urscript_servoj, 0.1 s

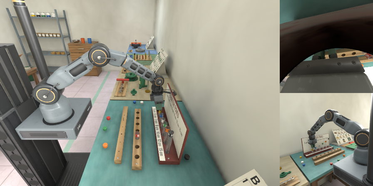R joints -11 51 73 -7 49 16, 644 94 889, 15 -7 -99, -1 -100 7, 13. Torso joints 493. Base. Camera 496 -596 1388, 3 87 -50, 100 -2 2
servoj([-0.1899, 0.8814, 1.2688, -0.1270, 0.8566, 0.2759])
rq_move(219)
set_torso([0.493])
set_base([0.000, 0.000, 0.0000])

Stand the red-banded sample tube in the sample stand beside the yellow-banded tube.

servoj([-0.1354, 0.7546, 1.4746, -0.1128, 0.7658, 0.2217])
rq_move(163)
set_base([0.000, 0.000, -0.0001])
